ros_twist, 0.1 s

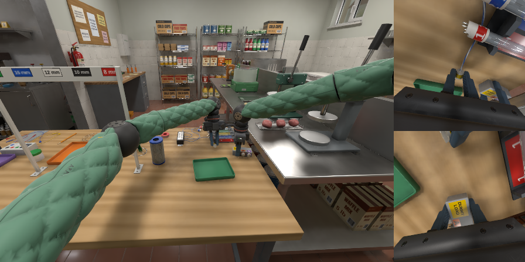R 821 -315 16, 0 0 -100, 95 -32 0, 44. L 879 -205 37, -37 -1 -93, 2 -100 0, 18. Camera 156 -17 485, 89 -11 -45, -13 -99 0

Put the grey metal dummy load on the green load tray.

right_twist: {linear: {x: 0.001, y: 0.002, z: 0.039}, angular: {x: 0.00, y: 0.00, z: 0.00}}
right_gripper: {position: 0.034}
left_twist: {linear: {x: 0.000, y: 0.001, z: 0.000}, angular: {x: 0.00, y: 0.00, z: 0.00}}
left_gripper: {position: 0.000}
